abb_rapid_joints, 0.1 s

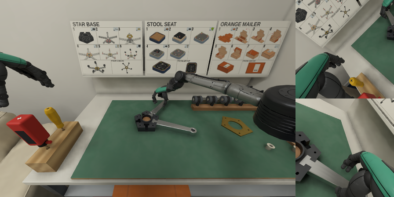R joints 107 22 -103 52 120 -50 -32, 705 -75 66, 0 2 -100, 60 80 1, 45, tips 15 17 125, 24 77 126, 6 77 126, -10 41 65, -21 39 59. L joints 135 88 -87 113 96 -86 16, 458 363 285, 0 -1 -100, -98 20 0, 96, tips 15 12 123, 21 -106 124, 4 -106 125, -13 -107 122, -28 -104 102. Torso joints 170. Base. Head 0 20. Camera 193 0 432, 84 0 -54, 0 -100 0
T_ROB_R: MoveAbsJ [106.8,22.0,-103.2,52.1,120.0,-49.7,-31.9], vmax, fine, tool0;
T_ROB_R: g_MoveTo 44.8;
T_ROB_R: Set_thumb [15.0,16.9,124.5];
T_ROB_R: Set_index [24.1,76.8,125.6];
T_ROB_R: Set_middle [6.2,76.6,125.6];
T_ROB_R: Set_ring [-9.6,40.9,65.3];
T_ROB_R: Set_little [-21.1,38.5,58.9];
T_ROB_L: MoveAbsJ [134.8,88.1,-87.0,113.2,95.9,-85.9,16.0], vmax, fine, tool0;
T_ROB_L: g_MoveTo 96.0;
T_ROB_L: Set_thumb [15.1,12.0,123.1];
T_ROB_L: Set_index [21.1,-105.7,124.2];
T_ROB_L: Set_middle [4.0,-106.2,125.3];
T_ROB_L: Set_ring [-12.5,-106.9,121.5];
T_ROB_L: Set_little [-28.1,-104.4,102.2];
Set_torso [170.0];
Set_base [0.0,0.0,0.0];
Set_head [0.1,20.2];

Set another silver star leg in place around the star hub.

T_ROB_R: MoveAbsJ [108.7,22.0,-104.8,52.4,121.8,-50.1,-31.8], vmax, fine, tool0;
T_ROB_R: g_MoveTo 44.7;
T_ROB_R: Set_thumb [15.1,17.0,124.5];
T_ROB_R: Set_index [24.1,77.3,125.4];
T_ROB_R: Set_middle [6.2,76.0,125.5];
T_ROB_R: Set_ring [-9.6,40.0,65.8];
T_ROB_R: Set_little [-20.5,38.7,58.6];
T_ROB_L: MoveAbsJ [134.9,88.0,-86.9,113.1,96.0,-86.1,16.0], vmax, fine, tool0;
Set_torso [169.2];
Set_base [-0.1,0.3,0.0];
